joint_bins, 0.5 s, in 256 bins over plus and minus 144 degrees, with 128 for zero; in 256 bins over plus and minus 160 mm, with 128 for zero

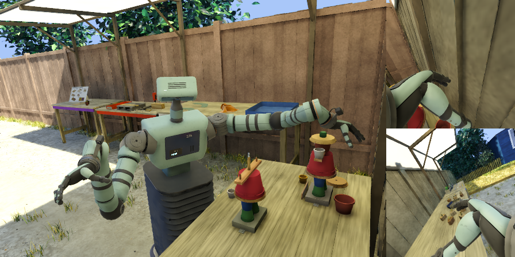R joints 49 35 34 119 46 -108 120, 576 -461 411, 93 25 -26, 26 -97 0, 81, tips 13 -22 96, 18 100 98, 4 101 98. L joints 87 67 -44 71 75 -124 166, 684 485 360, 62 14 -77, 21 -98 0, 81, tips 13 10 103, 18 -89 104, 3 -89 105. Torso joints 161. Base. Camera 1241 -438 728, -87 40 -28, 43 90 -8

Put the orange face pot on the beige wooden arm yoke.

128 128 128 128 128 128 128 255 128 128 128 128 128 128 128 128 128 124 128 130 131 127 126 133 255 128 128 128 128 128 128 128 128 128 128 128 128 128
